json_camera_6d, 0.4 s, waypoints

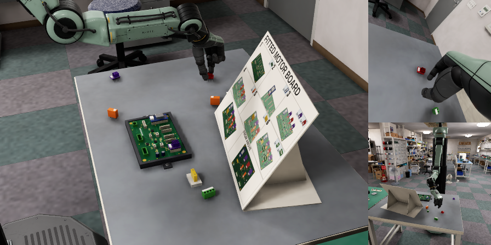R 80 -167 1557, 14 84 52, 42 -53 74, 14, tips 20 33 149, 21 80 150, 8 52 89, -14 49 79. Base. Camera 819, -4 -82 -57
{"arm": {"position": [0.080, -0.167, 1.557], "rotation": [-0.894, -0.117, 0.432, 0.425, -0.526, 0.737], "gripper": 0.014, "thumb": [0.020, 0.033, 0.149], "index": [0.021, 0.080, 0.150], "middle": [0.008, 0.052, 0.089], "ring": [-0.014, 0.049, 0.079]}, "base": [0.000, 0.000, 0.000]}

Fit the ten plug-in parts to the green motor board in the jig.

{"arm": {"position": [0.093, -0.192, 1.595], "rotation": [-0.982, 0.060, 0.181, 0.114, -0.575, 0.810], "gripper": 0.015, "thumb": [0.020, 0.033, 0.149], "index": [0.020, 0.080, 0.150], "middle": [0.007, 0.052, 0.090], "ring": [-0.014, 0.048, 0.079]}, "base": [0.000, 0.000, 0.000]}
